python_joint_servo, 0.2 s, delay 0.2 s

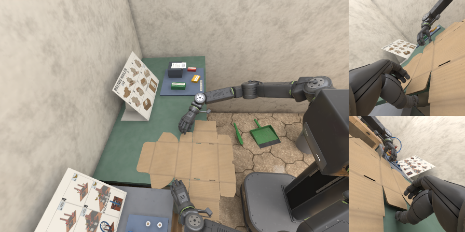R joints 53 38 -53 60 122 -49 -75, 650 -177 25, 25 44 -86, 42 76 50, 39, tips 13 14 104, 18 65 105, 3 66 105, -10 66 102, -24 68 92. L joints 54 33 -50 56 118 -52 -74, 656 154 25, 22 -45 -87, -39 77 -50, 40, tips 13 -14 104, 18 -66 105, 4 -66 106, -10 -66 102, -23 -67 92. Torso joints 663. Base. Camera 577 416 844, 14 -65 -75, -99 -11 -10
right.servo_j([0.930, 0.658, -0.917, 1.052, 2.131, -0.858, -1.302])
right.gripper.move(0.039)
right.move_thumb(0.013, 0.014, 0.104)
right.move_index(0.018, 0.065, 0.105)
right.move_middle(0.003, 0.066, 0.105)
right.move_ring(-0.010, 0.066, 0.102)
right.move_little(-0.024, 0.068, 0.092)
left.servo_j([0.945, 0.574, -0.874, 0.984, 2.066, -0.912, -1.299])
left.gripper.move(0.040)
left.move_thumb(0.013, -0.014, 0.104)
left.move_index(0.018, -0.066, 0.105)
left.move_middle(0.004, -0.066, 0.106)
left.move_ring(-0.010, -0.066, 0.102)
left.move_little(-0.023, -0.067, 0.092)
torso.move(0.663)
base.move(0.000, 0.000, 0.000)

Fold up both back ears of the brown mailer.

right.servo_j([0.921, 0.649, -0.926, 1.088, 2.113, -0.812, -1.271])
right.gripper.move(0.040)
right.move_thumb(0.012, 0.012, 0.104)
right.move_index(0.018, 0.066, 0.105)
right.move_middle(0.003, 0.066, 0.106)
left.servo_j([0.941, 0.558, -0.881, 1.005, 2.051, -0.881, -1.280])
left.move_thumb(0.013, -0.013, 0.104)
left.move_index(0.018, -0.066, 0.106)
